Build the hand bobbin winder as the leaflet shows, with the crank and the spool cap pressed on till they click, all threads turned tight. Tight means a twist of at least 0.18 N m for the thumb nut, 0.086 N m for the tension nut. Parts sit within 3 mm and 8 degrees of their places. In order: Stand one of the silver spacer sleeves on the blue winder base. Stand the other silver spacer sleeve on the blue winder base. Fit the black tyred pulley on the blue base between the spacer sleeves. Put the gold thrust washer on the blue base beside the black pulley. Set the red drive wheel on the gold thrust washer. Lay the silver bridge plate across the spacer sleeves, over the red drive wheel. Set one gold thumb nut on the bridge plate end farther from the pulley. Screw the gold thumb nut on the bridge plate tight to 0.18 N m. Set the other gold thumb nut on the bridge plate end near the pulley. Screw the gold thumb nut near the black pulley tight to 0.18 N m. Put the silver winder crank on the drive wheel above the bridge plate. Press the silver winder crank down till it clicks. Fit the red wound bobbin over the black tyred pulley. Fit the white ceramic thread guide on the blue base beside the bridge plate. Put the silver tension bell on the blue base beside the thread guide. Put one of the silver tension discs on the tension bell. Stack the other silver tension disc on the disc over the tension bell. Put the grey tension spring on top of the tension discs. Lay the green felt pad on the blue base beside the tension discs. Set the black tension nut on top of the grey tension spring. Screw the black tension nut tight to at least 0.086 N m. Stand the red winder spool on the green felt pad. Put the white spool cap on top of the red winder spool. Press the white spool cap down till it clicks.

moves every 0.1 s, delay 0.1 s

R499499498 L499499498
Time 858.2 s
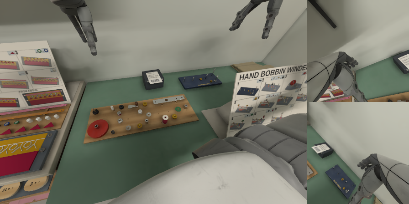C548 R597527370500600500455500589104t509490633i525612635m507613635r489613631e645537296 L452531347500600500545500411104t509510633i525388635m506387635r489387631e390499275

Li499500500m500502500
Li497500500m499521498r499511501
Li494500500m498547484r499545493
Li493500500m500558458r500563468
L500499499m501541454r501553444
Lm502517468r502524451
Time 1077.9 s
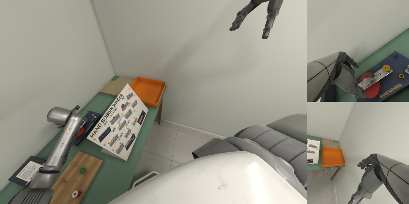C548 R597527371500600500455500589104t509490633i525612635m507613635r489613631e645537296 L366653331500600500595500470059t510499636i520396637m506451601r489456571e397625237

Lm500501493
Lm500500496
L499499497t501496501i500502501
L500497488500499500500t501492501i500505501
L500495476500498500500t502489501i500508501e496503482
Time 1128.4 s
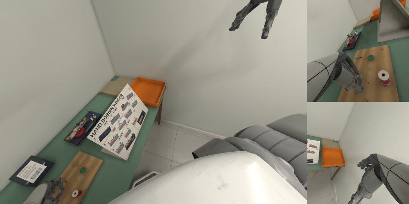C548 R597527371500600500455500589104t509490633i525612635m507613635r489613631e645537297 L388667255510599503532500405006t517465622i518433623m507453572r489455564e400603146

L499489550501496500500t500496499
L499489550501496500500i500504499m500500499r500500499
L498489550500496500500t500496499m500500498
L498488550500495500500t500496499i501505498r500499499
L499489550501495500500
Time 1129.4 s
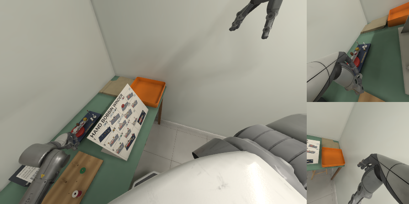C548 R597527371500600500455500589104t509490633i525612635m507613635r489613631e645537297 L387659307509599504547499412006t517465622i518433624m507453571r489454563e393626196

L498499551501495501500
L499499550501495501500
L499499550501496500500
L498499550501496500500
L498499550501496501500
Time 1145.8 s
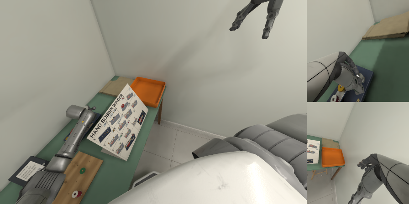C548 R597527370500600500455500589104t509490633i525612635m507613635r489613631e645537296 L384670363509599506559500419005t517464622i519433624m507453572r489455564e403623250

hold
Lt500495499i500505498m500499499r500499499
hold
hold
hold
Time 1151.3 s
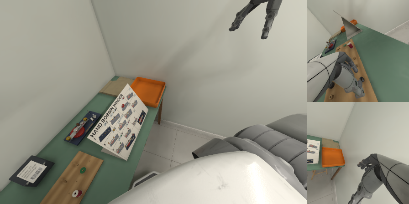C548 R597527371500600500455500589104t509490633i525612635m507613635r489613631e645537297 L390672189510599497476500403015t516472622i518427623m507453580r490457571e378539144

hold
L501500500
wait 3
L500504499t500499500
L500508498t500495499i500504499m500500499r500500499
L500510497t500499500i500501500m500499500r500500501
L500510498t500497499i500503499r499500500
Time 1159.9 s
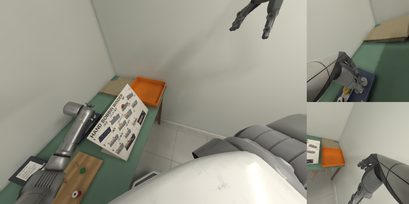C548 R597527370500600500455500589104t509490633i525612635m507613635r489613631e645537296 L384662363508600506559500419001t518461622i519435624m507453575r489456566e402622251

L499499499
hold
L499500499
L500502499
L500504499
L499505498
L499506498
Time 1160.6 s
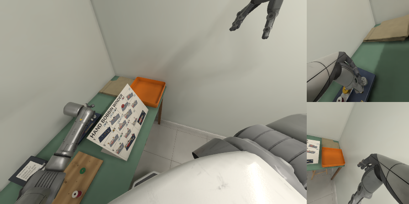C548 R597527370500600500455500589104t509490633i525612635m507613635r489613631e645537296 L384664363508599506559500419001t518461622i519435624m507453575r489456566e403622251

L500508498
L500509499
L500509499
L499508499
L499506499
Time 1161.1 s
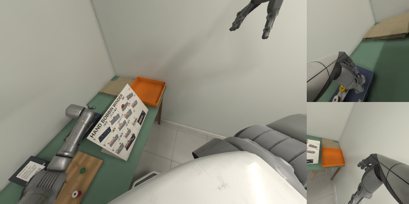C548 R597527370500600500455500589104t509490633i525612635m507613635r489613631e645537296 L384668363508600506559500419001t518462622i519435624m507453575r489456566e404623251

L500504499
hold
hold
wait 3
L500499499
hold
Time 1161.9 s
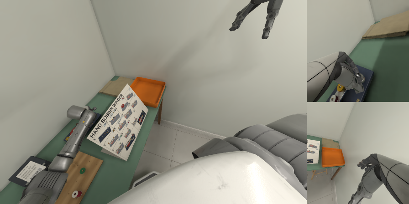C548 R597527370500600500455500589104t509490633i525612635m507613635r489613631e645537296 L384670363508599506559500419001t518462622i519436624m507453575r489456566e404623251

hold
Lt501498500i500501500
Lt500499500i500501500
Lt500501500i500499500
hold
Lt500501500i500499500
L500498499t500502500i500498500
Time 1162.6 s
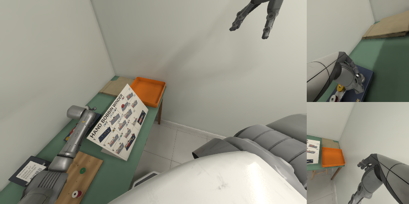C548 R597527370500600500455500589104t509490633i525612635m507613635r489613631e645537296 L384670363508599506559500419003t517463623i519434624m507453575r489456566e405623251

L500494499t499506500i499495500
L500488499t499509500i499492500m500500503r500501502
L499481498t498510500i498490500m500500504r500501504
L500476494500501500500t498510500i498491500m500500504e490496498
L503481477500505500500i499494499r500500503
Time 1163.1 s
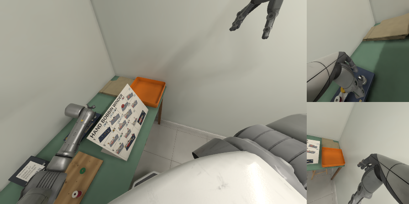C548 R597527370500600500455500589104t509490633i525612635m507613635r489613631e645537296 L384664362508599506559500419018t516473623i517424624m507453578r490457569e404623251

L506490459500509500500m500500502
L508496449500511499500
L508498447500513499500
L508499447499515499500
L508499447499516499500e481496449
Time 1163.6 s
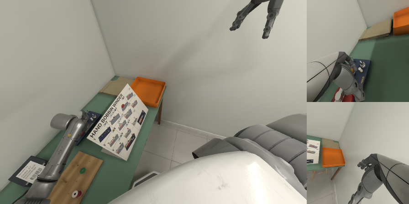C548 R597527370500600500455500589104t509490633i525612635m507613635r489613631e645537296 L388660341508599505543501410025t515478623i517420623m507453580r490457571e397627231

L508498447499516499500e480492448
L509499447499516499500e481489448
L509502447499517499500
L508506447500517499500
L508508448500516499500
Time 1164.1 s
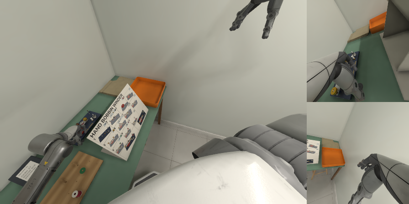C548 R597527371500600500455500589104t509490633i525612635m507613635r489613631e645537297 L394660313509600502515501401026t515478623i517420623m507453580r490457571e388623202

L509508448499516499500
L509508447499516499500
L508508448500514498500
L508508450500512498500
L507508454499511499500
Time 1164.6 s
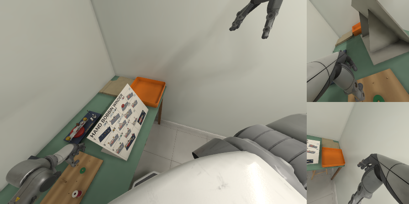C548 R597527371500600500455500589104t509490633i525612635m507613635r489613631e645537297 L399664286510599500488501401026t515478623i517420623m507453580r490457571e383610176

L506510464499508500500
L504511475499505500500
L502511487500503499500
L500511495
L499507499
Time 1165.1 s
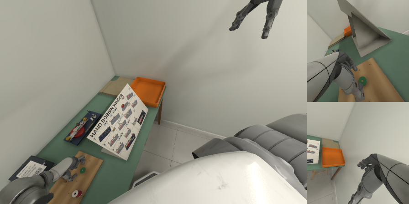C548 R597527371500600500455500589104t509490633i525612635m507613635r489613631e645537297 L401669273510599498477501403026t515478623i517420623m507453580r490457571e382601164

hold
hold
hold
L499504498
L499508498
L499510498
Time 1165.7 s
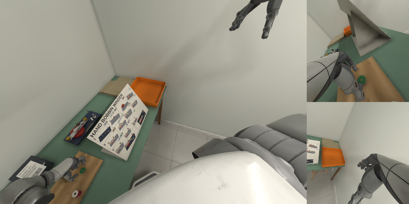C548 R597527371500600500455500589104t509490633i525612635m507613635r489613631e645537297 L401671272510599498476500403026t515478623i517420623m507453580r490457571e382602164

L499510499
L500508499500500500500
L500506499
L500504499
hold
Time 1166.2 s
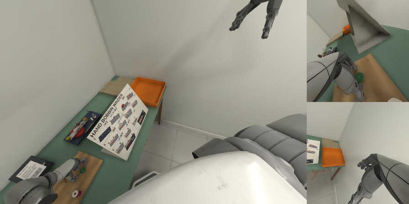C548 R597527371500600500455500589104t509490633i525612635m507613635r489613631e645537297 L401676272511599498477500403026t515478623i517420623m507453580r490457571e383604165

hold
hold
Lt501496500i500503501
Lt501494500i500504501
Li501505500
Lt501495500i501506500
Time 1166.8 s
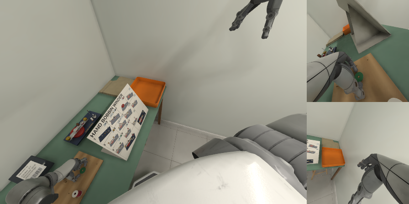C548 R597527371500600500455500589104t509490633i525612635m507613635r489613631e645537297 L401677272510599498477500403020t516474623i517423624m507453580r490457571e384604165

Lt501495500i501506500
Lt501495500i501505500
Lt500499499i500501499
Lt500497499i500503499m500500498r500500499
Lm500500497r500500497
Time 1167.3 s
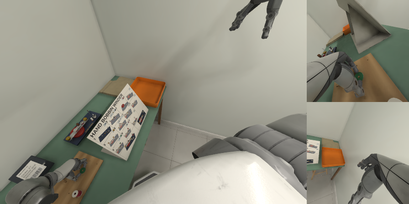C548 R597527371500600500455500589104t509490633i525612635m507613635r489613631e645537297 L401677272510599498477500403013t516470622i518428624m507453580r490457571e384604165

Lm500500496
Lm500500497r500500497
Lt500497499m500500497r500499497
hold
hold
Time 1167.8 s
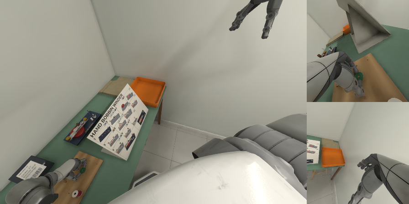C548 R597527371500600500455500589104t509490633i525612635m507613635r489613631e645537297 L401677272510599498477500403013t516470622i518429624m507453574r490456566e384604165

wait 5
L500495499500501500500
L500489500
L498485505500499500500t500497500i501503499m500500499
L495483513500497500500t500497500
L491484527500494500500t500497500
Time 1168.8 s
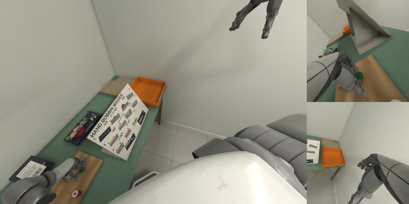C548 R597527371500600500455500589104t509490633i525612635m507613635r489613631e645537297 L400672274510599498477500403012t516469622i518429624m507453574r490456566e382603167

L488485540500492500500
L486486546500490500500e502523537
L486486546500488500500
L486486546500487500500
L486485546501487501500
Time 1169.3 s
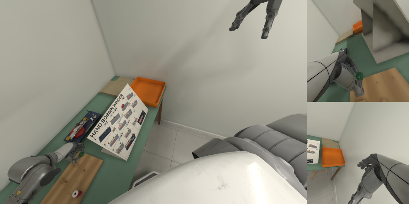C548 R597527371500600500455500589104t509490633i525612635m507613635r489613631e645537297 L394666294511599498492499400011t516469623i518429624m507453574r490456566e382611182

L486485546501487501500
L486486546501486501500
L485488547500485501500
L485490547500486501500
L486492547501486501500
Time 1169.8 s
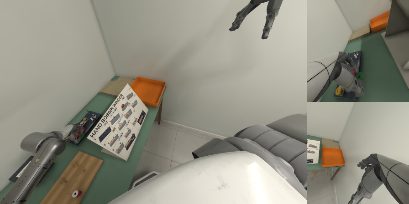C548 R597527371500600500455500589104t509490633i525612635m507613635r489613631e645537296 L385658322511599501520499402011t516469623i518430624m507453574r490456566e384620212

L486494548501486501500
L485497548501486501500
L485499548500486501500
L485499547500487501500
L485499547501488502500
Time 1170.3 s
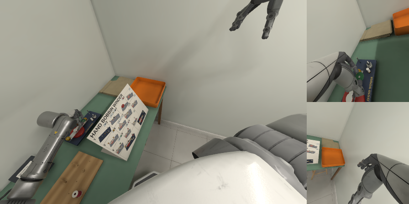C548 R598527371500600500455500589104t509490633i525612635m507613635r489613631e645537296 L378656346511599503542498409011t516469623i518430624m507453574r490456566e389620234

L486499545501489502500
L487500541501491501500
L490503531501494501500
L493507520501496502500
L496509509501497502500
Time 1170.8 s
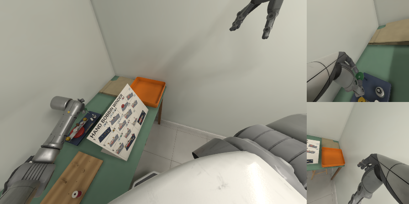C548 R598527370500600500455500589104t509490633i525612635m507613635r489613631e645537296 L371657369510599505558498418011t516469623i518430624m507453573r490456566e397612260

L498510501
hold
L499502498
hold
hold
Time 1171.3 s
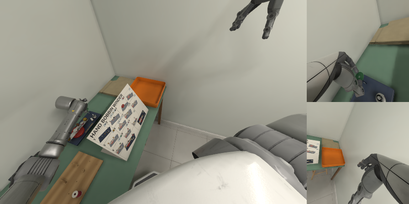C548 R597527370500600500455500589104t509490633i525612635m507613635r489613631e645537296 L370660371508599506559500420011t516469623i518430624m507453573r490456566e398612261

L499501498
L499503498
L500505498
L500506498
L500509498
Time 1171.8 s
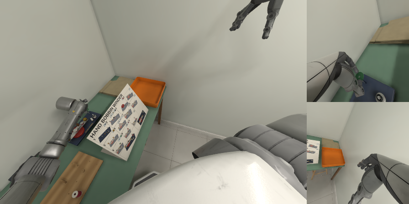C548 R597527370500600500455500589104t509490633i525612635m507613635r489613631e645537296 L370662371508600506559500420011t516469623i518430624m507453573r490456566e398613261

L500514499
L500519499
L500521499
L500519499
L500515498
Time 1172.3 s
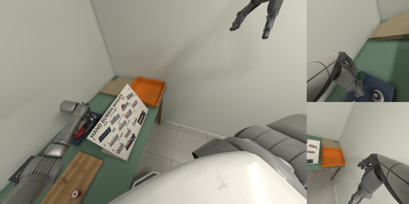C548 R597527370500600500455500589104t509490633i525612635m507613635r489613631e645537296 L370670371508600506559500420011t516469623i518430623m507453573r490456566e401614262

L500511498
L500508499
hold
hold
hold
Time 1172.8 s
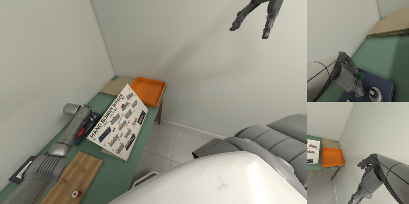C548 R597527370500600500455500589104t509490633i525612635m507613635r489613631e645537296 L370676371508600506559500420012t516470623i518430623m507453573r490456566e403614263

Li500502500
Lt500499500i500501500
Lt500501500i500499500
hold
Lt500501500i500498500
L499499498t500502500i500498500
L499494498t499504500i499496500
L499486499t499508500i499494500m500500502r500500502
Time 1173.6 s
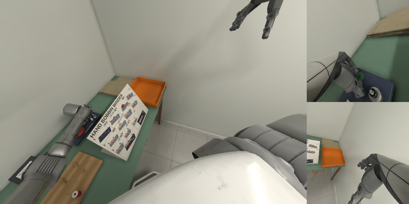C548 R597527370500600500455500589104t509490633i525612635m507613635r489613631e645537296 L370676371508600506559500420014t516471622i518428623m507453573r490456566e403614262

L500475499t499505500m500500504r500501503e490495498
L500467499m500500505r500501504
L500462498r500501503
L500462499m499500503r500500502
L499475499t500499500
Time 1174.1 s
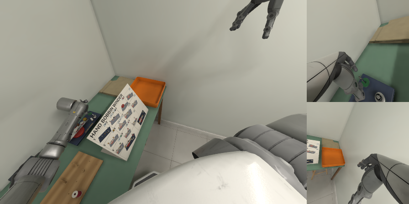C548 R598527370500600500455500589104t509490633i525612635m507613635r489613631e645537296 L370658371508600506560500420023t515477622i517423623m507453579r490457570e397612260

Lr500500501
L500498499
hold
Li500499501
Lt499503503i500495505m500500505
Lt497511509i501485511m499495523
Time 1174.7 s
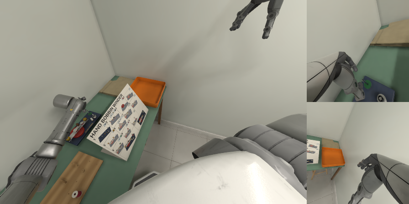C548 R598527370500600500455500589104t509490633i525612635m507613635r489613631e645537296 L370656371508600506559500420022t515476623i517422624m506453580r490457571e396611260

Lt495524511i504474511m499470546
Lt495527507i507476506m500446546
Lt496522501i505486501m501446528
Li504493499m501463508
Li502496499m501483501
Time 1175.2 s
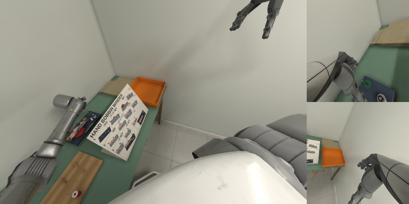C548 R598527370500600500455500589104t509490633i525612635m507613635r489613631e645537296 L370656371508600506559500420096t509507634i524391636m506399635r490457571e396611260

hold
hold
L499496487t501496501i500503501m500502500
L498493473t501492501i500507501m500506500
L496492458t502490501i500510501m500509500
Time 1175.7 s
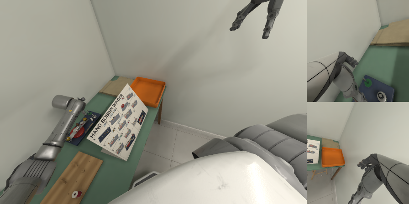C549 R597527370500600500455500589104t509490633i525612635m507613635r489613631e645537296 L370655368508600506559500420102t509508633i525389635m507389635r490457571e396612258

L495493449499500500500t502489500i500510500m500510500
L495495444t502490500i500509499m500510500
L496497443t502490500i500509499m500510500
L496498443499500500500t502490500i501509500m500511500e489508449
L496499444t502490500i501510500m500511500
